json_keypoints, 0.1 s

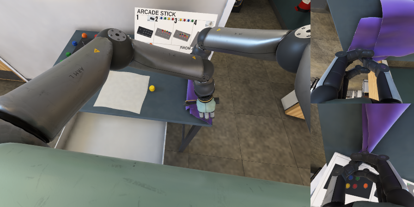R 710 -113 834, 31 0 -95, -47 87 -15, 0, tips 0 -7 143, 23 -14 125, 0 10 146, -23 -14 125. L 475 -201 818, -1 -34 -94, 100 -1 -1, 0, tips 0 0 142, 23 14 124, 0 -13 146, -23 14 124. Base. Head 8 60. Camera 122 8 1477, 49 7 -87, 14 -99 0
{"right": {"points": [672.0, -113.3, 948.2, 714.5, -121.9, 835.9, 705.1, -104.5, 832.8], "thumb": [0.0, -7.1, 143.2], "index": [23.0, -14.4, 124.6], "middle": [0.0, 9.9, 146.0], "ring": [-23.0, -14.2, 124.6]}, "left": {"points": [476.2, -161.1, 931.0, 485.2, -201.5, 817.8, 465.2, -201.2, 818.0], "thumb": [0.0, -0.3, 142.4], "index": [23.0, 14.4, 124.2], "middle": [0.0, -12.6, 146.4], "ring": [-23.0, 14.3, 124.3]}, "base": [0.0, 0.0, 0.000], "head": [0.139, 1.045]}

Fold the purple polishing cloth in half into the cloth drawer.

{"right": {"points": [672.0, -115.6, 948.1, 714.5, -124.3, 835.8, 705.1, -106.9, 832.6], "thumb": [0.0, -2.3, 141.1], "index": [23.0, -14.0, 124.0], "middle": [0.0, 2.6, 143.0], "ring": [-23.0, -14.8, 124.3]}, "left": {"points": [476.1, -162.7, 929.9, 485.2, -203.2, 816.9, 465.0, -203.0, 817.0], "thumb": [0.0, -5.9, 139.3], "index": [23.0, 14.7, 124.7], "middle": [0.0, -2.8, 142.9], "ring": [-23.0, 13.9, 124.8]}, "base": [0.1, -0.1, 0.000], "head": [0.137, 1.042]}
